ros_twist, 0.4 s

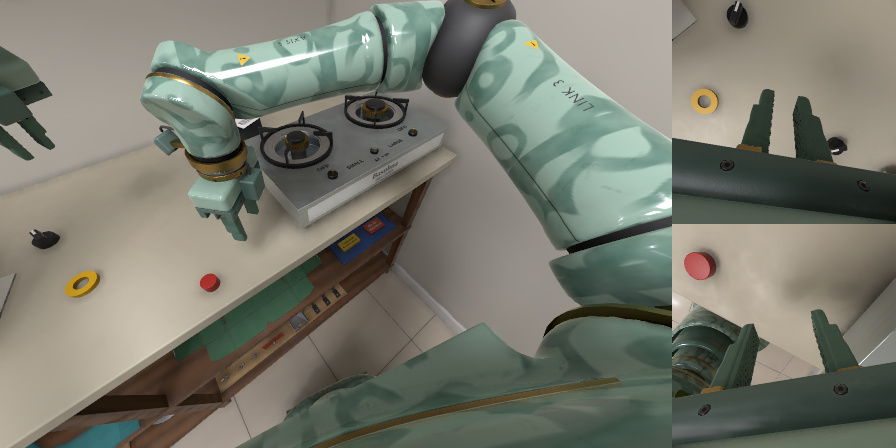R 460 28 97, 3 7 -100, 87 -49 -1, 50. L 630 288 210, 28 29 -91, 71 -70 0, 20. Base. Camera 175 -28 411, 55 -23 -80, -38 -93 0

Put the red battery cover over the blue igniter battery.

right_twist: {linear: {x: -0.070, y: 0.197, z: -0.049}, angular: {x: -0.16, y: 0.07, z: 0.00}}
right_gripper: {position: 0.050}
left_twist: {linear: {x: 0.000, y: 0.000, z: 0.000}, angular: {x: 0.00, y: 0.00, z: 0.00}}
left_gripper: {position: 0.020}
cmd_vel: {linear: {x: 0.000, y: 0.000}, angular: {z: 0.000}}
